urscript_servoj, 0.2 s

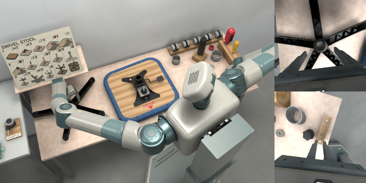R joints 55 96 -113 129 -133 46 -29, 218 -510 59, 0 0 -100, -98 19 0, 24. L joints 83 38 -118 59 103 -60 19, 712 417 92, 0 0 -100, 1 -100 0, 122. Torso joints 756. Base. Camera -286 512 1784, 42 -26 -87, -58 -82 -4
servoj([0.9634, 1.6728, -1.9785, 2.2502, -2.3179, 0.7960, -0.5051]) # right
rq_move(207) # right
servoj([1.4514, 0.6669, -2.0565, 1.0276, 1.7957, -1.0457, 0.3318]) # left
rq_move(12) # left
set_torso([0.756])
set_base([0.000, 0.000, 0.0000])

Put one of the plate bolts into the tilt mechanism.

servoj([0.9588, 1.6670, -1.9836, 2.2425, -2.3275, 0.7893, -0.4969]) # right
servoj([1.4521, 0.6676, -2.0568, 1.0293, 1.7950, -1.0453, 0.3329]) # left
set_base([0.000, 0.000, 0.0004])
